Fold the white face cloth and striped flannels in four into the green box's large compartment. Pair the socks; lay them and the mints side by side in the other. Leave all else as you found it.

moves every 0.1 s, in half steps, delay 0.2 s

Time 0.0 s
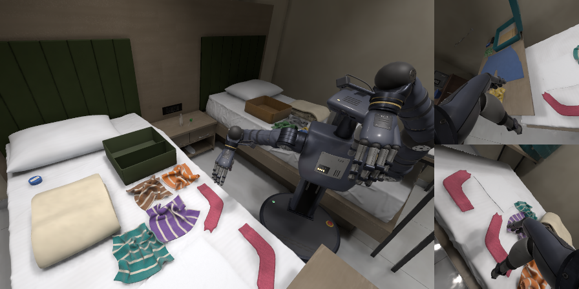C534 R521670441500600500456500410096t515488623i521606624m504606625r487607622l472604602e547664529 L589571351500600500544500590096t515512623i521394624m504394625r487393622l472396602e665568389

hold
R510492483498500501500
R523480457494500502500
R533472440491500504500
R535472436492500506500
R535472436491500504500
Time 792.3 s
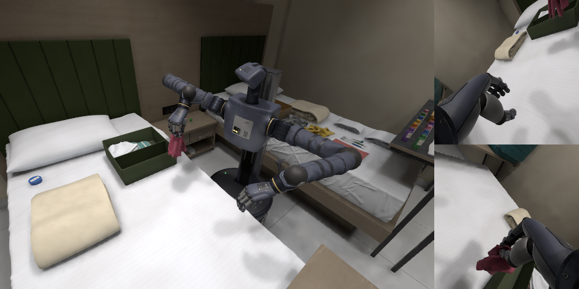C534 R459634473497600494457493410002t513530623i521545624m504548625r488547621l472549609e432596569 L540654385483598499598517503040t515481624i521425625m504426625r488425621l473423609e643616418

R447494540501518502500
R448494541501518502500
R450494540500516500500e507524541
R458496534500514500500e509516533
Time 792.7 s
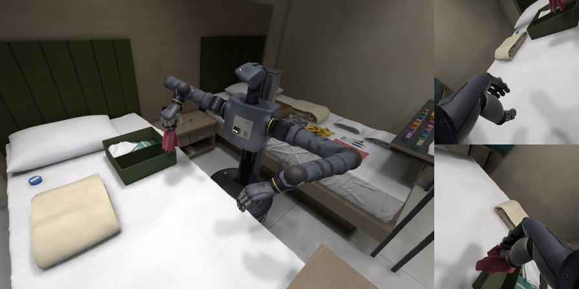C534 R447632482496600494445493417002t512530623i521545624m504548625r488547621l472549609e432603579 L540654385483598499598517503040t515481624i521425625m504426625r488425621l473423609e643616418

R470500526501512502500
R475502520501510502500
R475502520500508500500
R475500520500508500500
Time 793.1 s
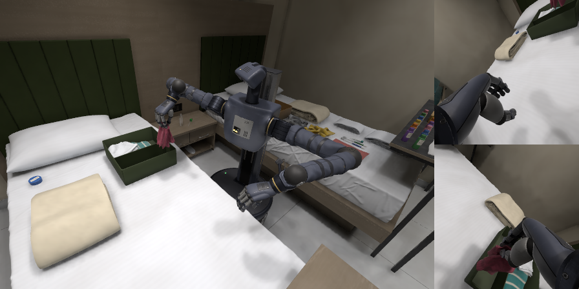C534 R438632490496600494436493423002t512530623i521545624m504548626r488547621l472549609e434607586 L540654385483598499598517503040t515481624i521425625m504426625r488425621l473423609e643616418

R476502522500510500500
R476502522502510499500t508537483
R475502520502510499500
R473500521501510502500
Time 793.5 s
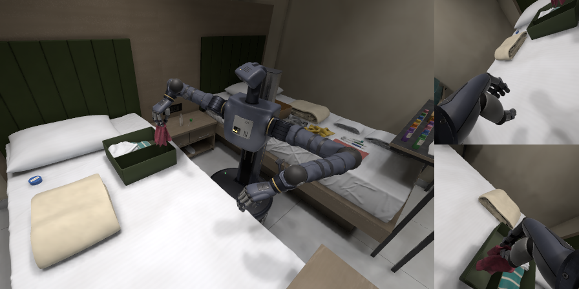C534 R433632494495600495431493428002t512530623i521545624m504548626r488547621l472549609e434611590 L540654385483598499598517503040t515481624i521425625m504426625r488425621l473423609e643616418

R475502523501510502500
R476502522500510500500
R477502519500508500500
R485500513500506500500
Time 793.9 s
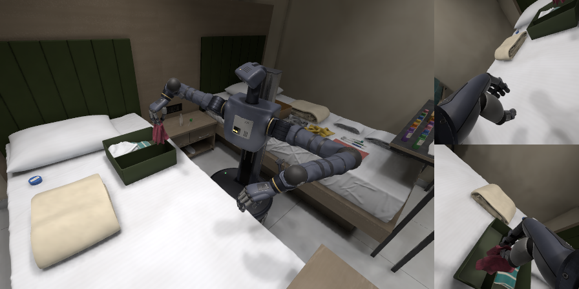C534 R428632499495600496427493432002t511530623i521545624m504548626r488547621l472549609e435614593 L540654385483598499598517503040t515481624i521425625m504426625r488425621l473423609e643616418

hold
R500500500
hold
hold
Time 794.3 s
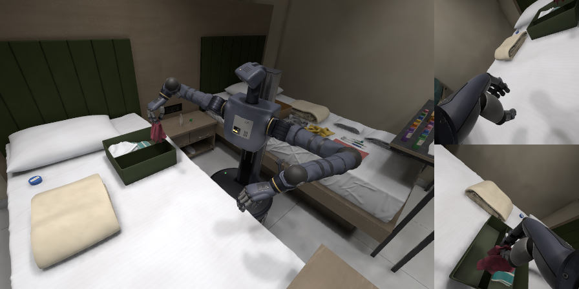C534 R424633502495600496423493436002t511530623i521545624m504548626r488547621l472549609e436616595 L540654385483598499598517503040t515481624i521425625m504426625r488425621l473423609e643616418

hold
hold
hold
hold
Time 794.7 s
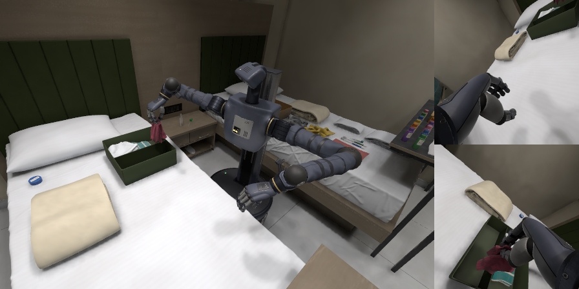C534 R424633502495600496423493436002t511530623i521545624m504548626r488547621l472549609e436616595 L540654385483598499598517503040t515481624i521425625m504426625r488425621l473423609e643616418

hold
hold
hold
hold
